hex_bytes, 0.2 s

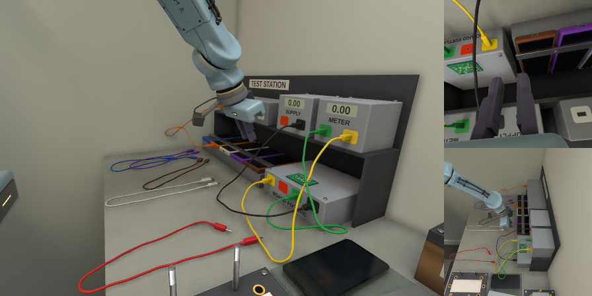R 60 124 543, 37 91 20, -47 0 88, 17. Base. Camera 275, 1 28 96, 100 -2 0

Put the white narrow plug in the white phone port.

9E191F8897FE8137F2C36800800800
